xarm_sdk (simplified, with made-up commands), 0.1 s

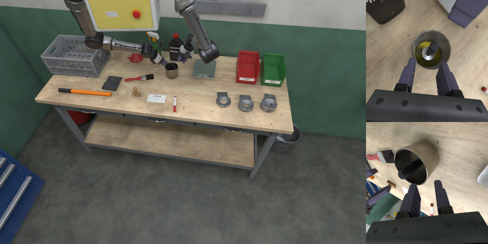R 273 -243 1039, -8 46 -88, 16 -87 -47, 28. L 255 -114 1044, 32 -55 -77, -86 -50 0, 40. Base. Camera -1059 -289 2053, 60 2 -80, 1 -100 -2
right.set_servo_cartesian([272.9, -242.7, 1039.0, -151.9, 0.0, 10.4])
right.set_gripper_position(257)
left.set_servo_cartesian([255.2, -113.7, 1044.2, -179.9, -39.9, -59.8])
left.set_gripper_position(360)
base.move(0.0, 0.0, 0.0)

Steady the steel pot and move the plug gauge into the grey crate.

right.set_servo_cartesian([269.5, -233.8, 1029.0, -152.2, 0.1, 10.0])
left.set_servo_cartesian([252.3, -128.1, 1034.4, -180.2, -40.4, -59.6])
base.move(0.0, -0.2, 0.0)
